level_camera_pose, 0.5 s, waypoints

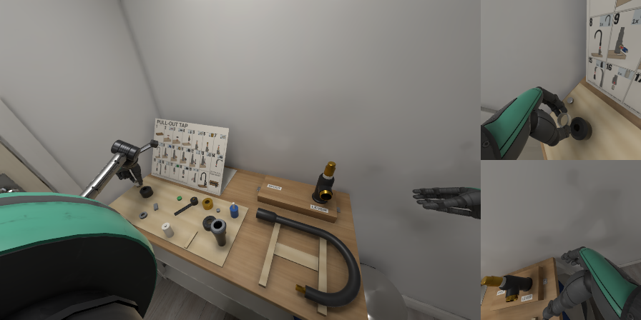R 483 370 292, -77 50 40, 61 40 69, 96, tips 15 -12 123, 21 106 124, 4 106 125, -13 107 122, -28 104 102. L -473 461 514, -3 100 -3, 82 0 -57, 23, tips 15 -25 124, 24 -63 126, 6 -64 125, -10 -43 56, -22 -41 51. Base. Head 32 31. Camera 1341, -3 59 81, 100 5 0
R621592323423550540561540569096t500500500i500500500m500500500r500500500l500500500 L382615378497600497582500443023t500500500i500500500m500500500r500500500l500500500 B500500500 E500500

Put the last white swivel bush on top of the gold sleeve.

L417608378496600495554498416008t501484496i499509497m500506498l501500500
